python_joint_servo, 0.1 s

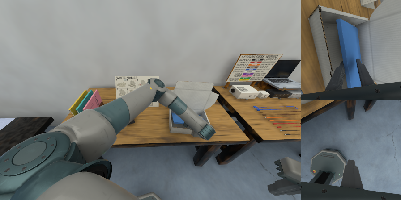R joints 115 60 -123 136 -89 74 -108, 427 -299 218, 0 0 -100, 1 -100 0, 0. L joints 82 6 -118 93 -141 89 38, 696 48 76, 66 33 -67, 61 30 74, 35. Torso joints 772. Base. Head 33 40. Camera 128 44 707, 64 41 -65, 54 -84 0
right.servo_j([2.007, 1.042, -2.143, 2.377, -1.559, 1.288, -1.877])
right.gripper.move(0.000)
left.servo_j([1.438, 0.113, -2.058, 1.623, -2.468, 1.555, 0.667])
left.gripper.move(0.035)
torso.move(0.772)
base.move(0.000, 0.000, 0.000)
head.move(0.569, 0.699)

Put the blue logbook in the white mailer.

right.servo_j([2.008, 1.043, -2.144, 2.378, -1.559, 1.289, -1.877])
left.servo_j([1.454, 0.181, -1.959, 1.565, -2.266, 1.406, 0.485])
left.gripper.move(0.049)
